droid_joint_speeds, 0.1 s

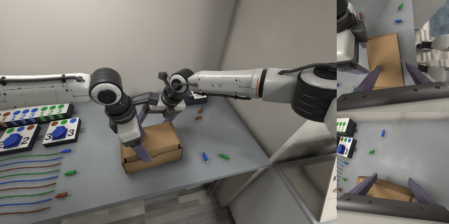R joints 87 10 -107 68 -76 48 33, 557 60 57, 11 42 -90, 34 -87 -36, 112. L joints 89 35 -97 110 86 -72 1, 429 75 104, 7 -18 -98, -96 -28 -1, 92. Torso joints 380. Base. Camera 150 -1 550, 70 -1 -72, -2 -100 0

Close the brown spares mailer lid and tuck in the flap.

[0.00, 0.00, 0.00, 0.00, 0.00, 0.00, 0.00, 0.12, -0.05, 0.01, -0.02, 0.00, -0.06, 0.04, 0.00, 0.28, -0.002, 0.000, 0.000, 0.00]
